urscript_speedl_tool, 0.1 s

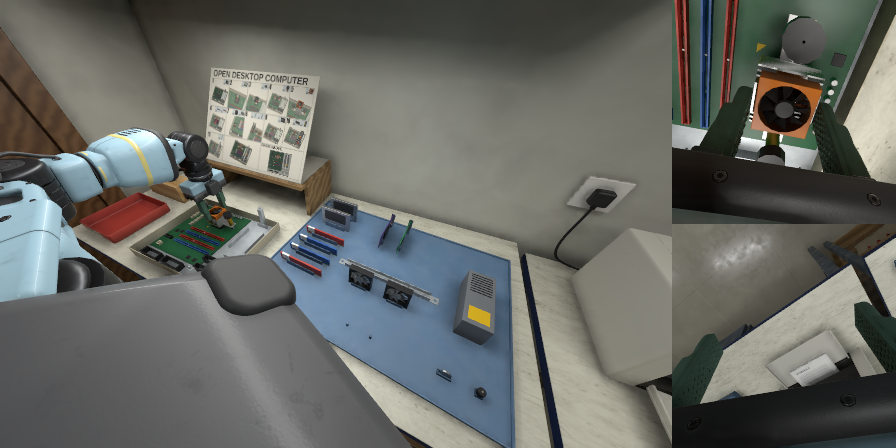R 402 108 -229, 0 100 0, -66 0 75, 110. L -383 441 564, -1 100 -1, 42 1 91, 52. Base. Head 49 41. Camera 509, 0 66 75, 100 0 0

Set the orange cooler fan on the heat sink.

speedl(in_tool([0.000, 0.000, 0.000, 0.00, 0.00, 0.00]), a=5) # right
rq_move(0) # right
speedl(in_tool([0.000, -0.006, -0.098, 0.00, 0.00, 0.00]), a=5) # left
rq_move(142) # left
set_base([0.000, 0.000, 0.00])
set_head([0.00, 0.00])
